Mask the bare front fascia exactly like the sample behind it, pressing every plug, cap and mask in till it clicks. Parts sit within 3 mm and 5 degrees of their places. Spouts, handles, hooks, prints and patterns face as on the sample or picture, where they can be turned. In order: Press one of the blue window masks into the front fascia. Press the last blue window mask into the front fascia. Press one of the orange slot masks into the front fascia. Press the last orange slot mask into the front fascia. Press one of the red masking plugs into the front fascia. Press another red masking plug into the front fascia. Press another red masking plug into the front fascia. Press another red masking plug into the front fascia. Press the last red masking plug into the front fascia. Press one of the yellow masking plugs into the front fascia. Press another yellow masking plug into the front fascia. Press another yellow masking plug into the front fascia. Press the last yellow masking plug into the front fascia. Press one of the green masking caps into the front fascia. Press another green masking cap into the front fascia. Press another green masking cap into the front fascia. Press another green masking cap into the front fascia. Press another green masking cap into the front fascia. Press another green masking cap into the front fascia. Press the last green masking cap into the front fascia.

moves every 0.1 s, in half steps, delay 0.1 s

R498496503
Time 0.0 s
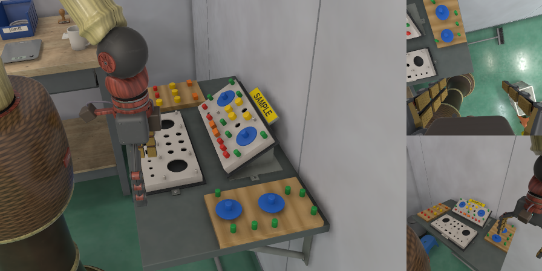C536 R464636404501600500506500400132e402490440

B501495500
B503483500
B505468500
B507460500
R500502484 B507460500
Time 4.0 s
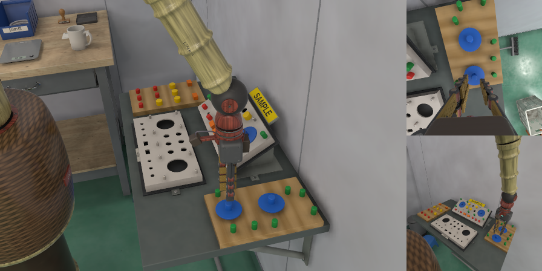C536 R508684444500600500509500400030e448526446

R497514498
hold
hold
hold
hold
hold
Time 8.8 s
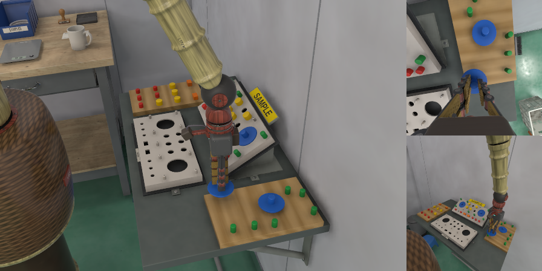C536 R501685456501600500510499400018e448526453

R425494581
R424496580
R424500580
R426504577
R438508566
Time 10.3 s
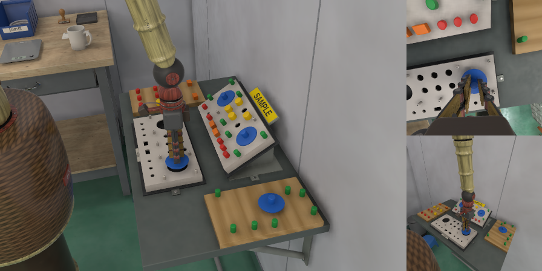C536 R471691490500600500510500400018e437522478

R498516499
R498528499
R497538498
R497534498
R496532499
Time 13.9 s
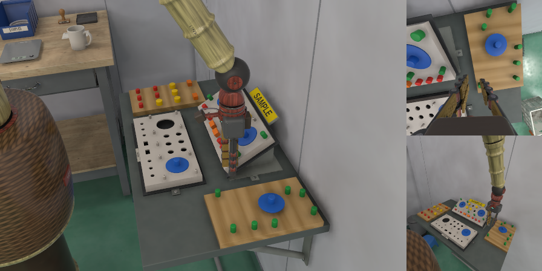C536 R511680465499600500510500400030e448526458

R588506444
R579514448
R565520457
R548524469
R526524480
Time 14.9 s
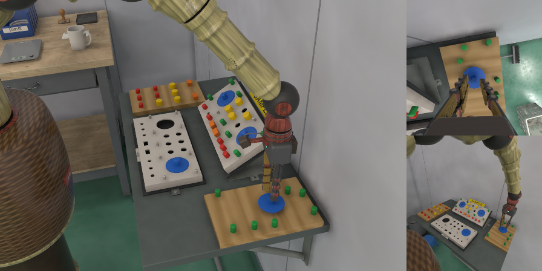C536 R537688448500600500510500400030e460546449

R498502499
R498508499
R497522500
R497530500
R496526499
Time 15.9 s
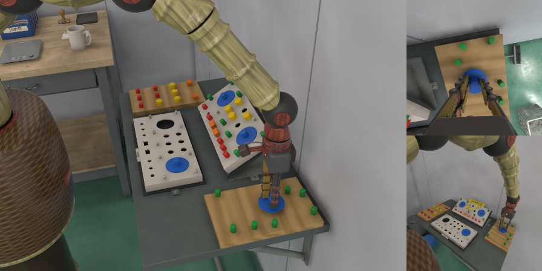C536 R537695449500600500510500400030e462551449

hold
hold
hold
hold
hold
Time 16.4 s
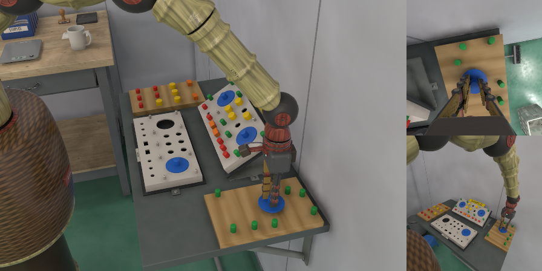C536 R538695448500600500510500400022e462551449

hold
hold
hold
R497492500
R497478500
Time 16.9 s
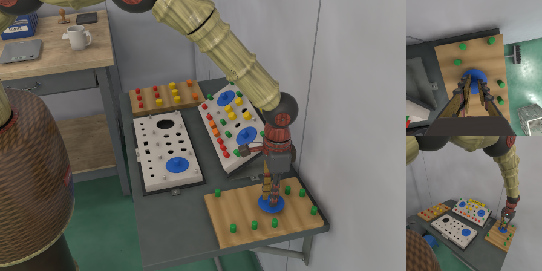C536 R537695448500600500510500400018e462551449

R496460502500498500500
R486444512500490500500
R475436526500482500500
R460436545500478500500
R449440561500476500500
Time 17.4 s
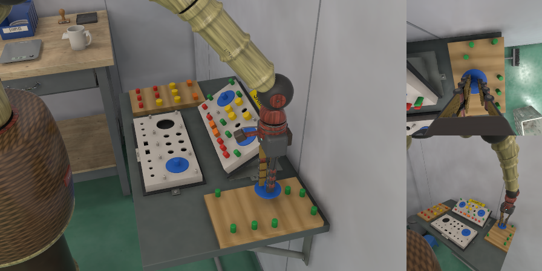C536 R534683453501600500519499402018e458542451

R439450574502476501500
R432460579500478503500
R431470581500478503500
R430478582502478501500
R429486584502478501500
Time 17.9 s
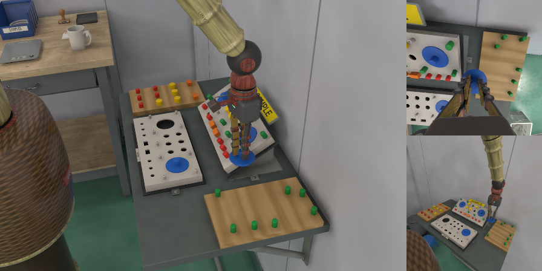C536 R517672474501600499539499408018e448525462

R427490582502478501500
R427494582502476501500
R427496582502476501500
R427498582502478501500
R429496584502478501500
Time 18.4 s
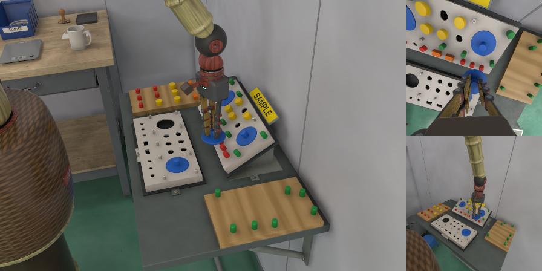C536 R498671497501600500558499419018e439518475

R429498584502478501500
R430498582502478501500
R430502582502478501500
R430508582502478501500
R430516582500476500500
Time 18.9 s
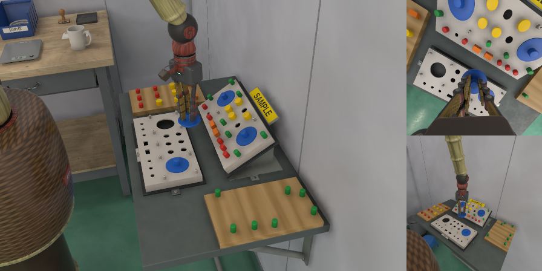C536 R479672520500600499574499433018e429515489

R429524579502476501500
R431534578502478501500
R437542573502478501500
R451548556502478501500
R465550538503478500500
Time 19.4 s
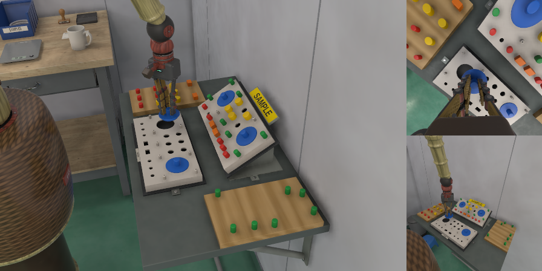C536 R461682542500600499587499450018e422521505

R481542521503486500500
R491530505502492501500
R497512500
hold
R498496499
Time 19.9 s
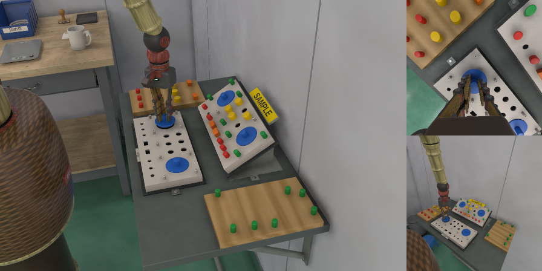C536 R458691546500600500591500459018e422529512

hold
hold
R498500499
R497504498
R497508498501500498500
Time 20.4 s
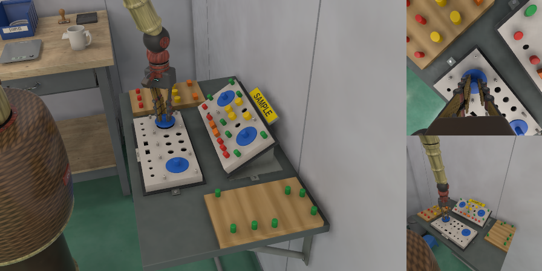C536 R458691546500600500591500459018e422529512

R497514498
R498528496
R498538496
R498536496
R497532498
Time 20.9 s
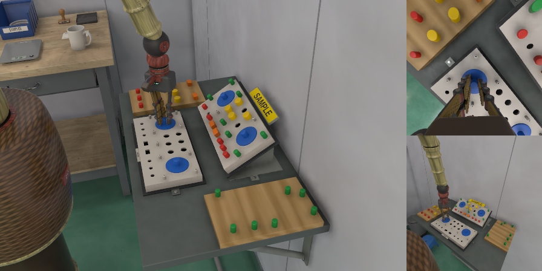C536 R457694546500600500591500459018e423532513

R497514498
R497498498
R497494498
hold
hold
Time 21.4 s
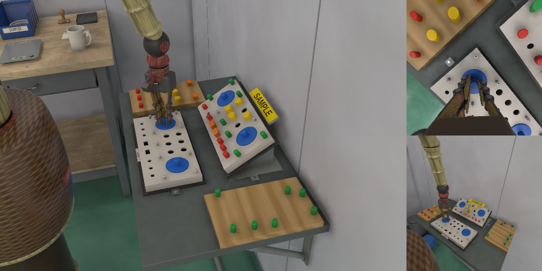C536 R457694546500600500591500459017e423532513

R495494496
hold
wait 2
R495494496500500500512
hold
hold
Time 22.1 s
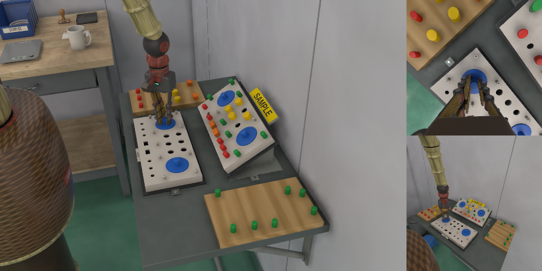C536 R457694546500600500591500459017e423531513

hold
hold
hold
hold
hold
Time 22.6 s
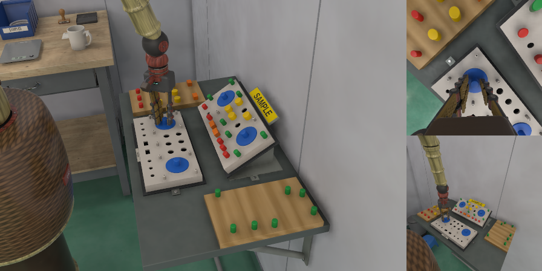C536 R457694546500600500591500459030e423531513

R500490497
R500474497
R502458504500496500500
R507448513500486500500
R516450531500478500500
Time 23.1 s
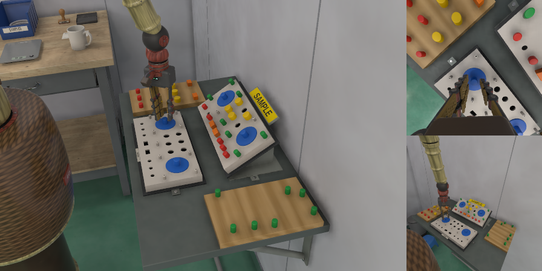C536 R458688547500600500592500461030e422528512

R531462555500474500500
R542478576500472500500
R545488584500472500500
R547494586500472500500
R545498584502472501500
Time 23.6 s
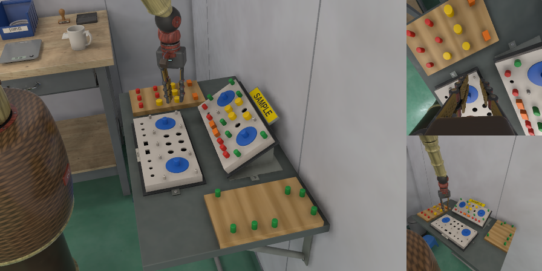C536 R468682565500600499599500485030e422529516

R544504583503472500500
R544512583501472498500
R540520578501472498500
R533530562503472500500
R522532540503476500500
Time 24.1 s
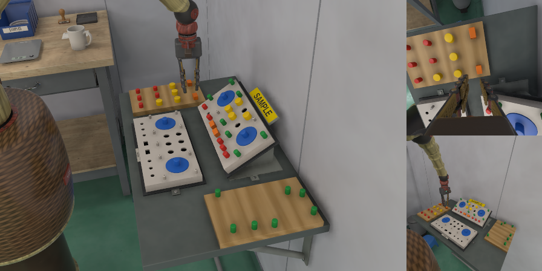C536 R480686587499600499599501512030e426546526

R511528521502484497500
R504518508502490497500
hold
hold
hold
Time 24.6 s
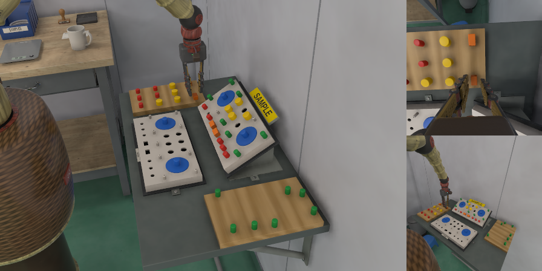C536 R483692592500600499597500523030e428556530

hold
R497512498
R497524498
R495524496
R498510499
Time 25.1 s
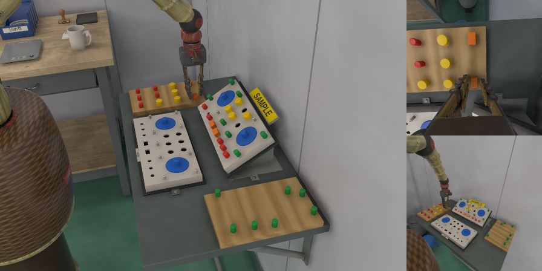C536 R482696592500600499597500523030e428559530

R498500499
hold
R497496498500500500470
hold
hold
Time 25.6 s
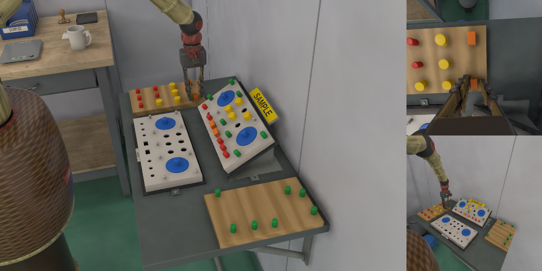C536 R482697592500600500597500523030e428560530

hold
hold
hold
hold
hold
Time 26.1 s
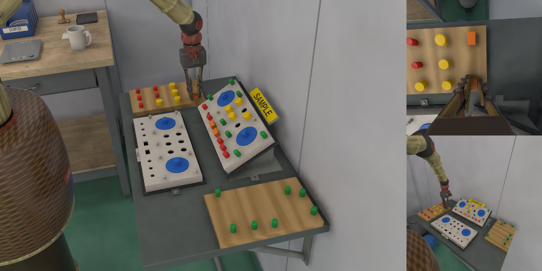C536 R482697592500600500597500523018e428561530

hold
hold
R498492496
R497478495
R495462493
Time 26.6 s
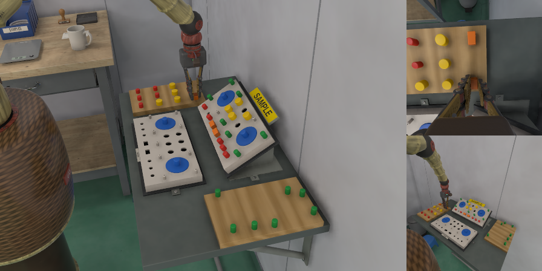C536 R482697592500600500597500523017e428560530

R488450480
R477448459
R465452434
R455462418
R450474409
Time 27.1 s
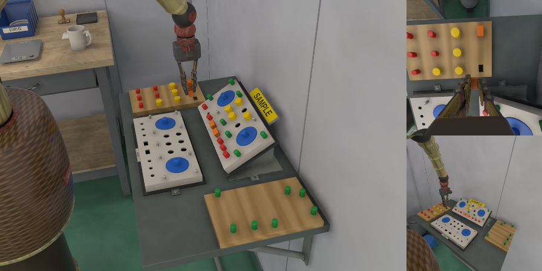C536 R477685582501600500597499523017e426545525

R449482406
R448490405
R448496405
R448498405
R449496403
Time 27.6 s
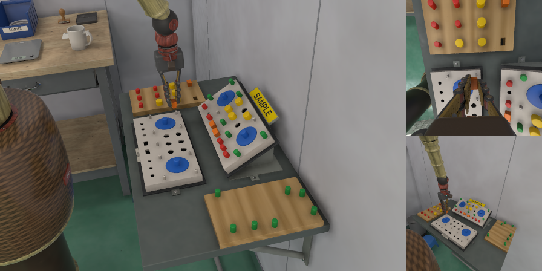C536 R463683557501600500597499523017e421528515

R447496402
R446498404
R448502405
R451508407
R457516420
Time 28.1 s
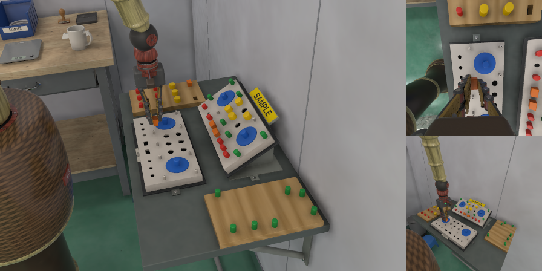C536 R450683531501600500597499523017e418519504

R466522437
R477522461
R486520479
R493512489500500500500
R497502495
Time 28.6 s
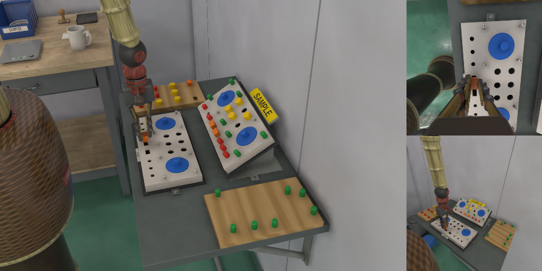C536 R443690519500600500597500523017e419520500

hold
hold
R497500498
R498506499
R498512499
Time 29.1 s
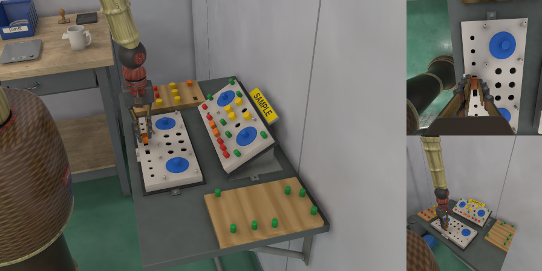C536 R443690519500600500597500523017e420521500

R498518499
R498528499
R497534498
R497526498
R498522496
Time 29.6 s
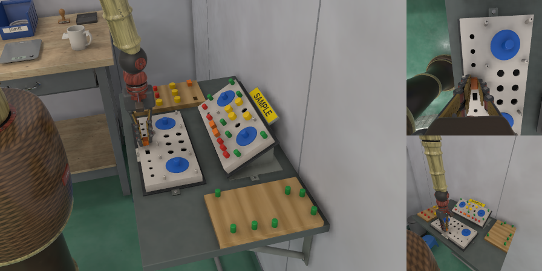C536 R443694519501600500597500523017e422525502

R498510496
R497496498
R497494498
hold
hold
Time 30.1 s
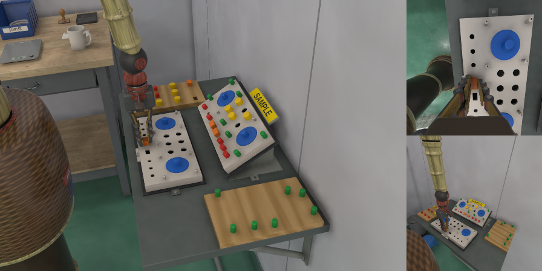C536 R443694519500600500597500523017e421524502

R498492496500500500511
hold
hold
hold
R498496499
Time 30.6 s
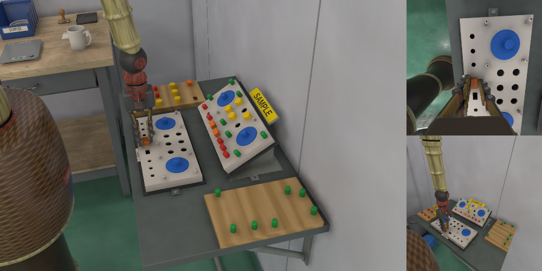C536 R443694519500600500597500523024e421524501

hold
R500488500
R498472499
R503460510
R508458529
